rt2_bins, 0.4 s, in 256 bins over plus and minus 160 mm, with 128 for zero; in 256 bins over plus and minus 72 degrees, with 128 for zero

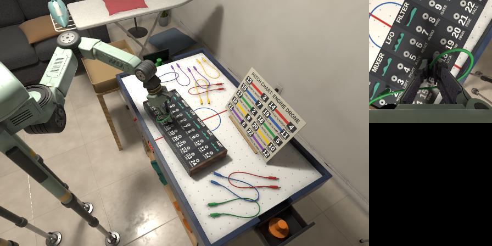R 629 -213 840, 7 -38 -92, -99 -17 -1, 11. Base. Camera 154 -723 1660, 47 41 -78, 66 -75 0

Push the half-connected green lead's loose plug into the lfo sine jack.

0 128 127 138 128 128 128 211 128 128 128
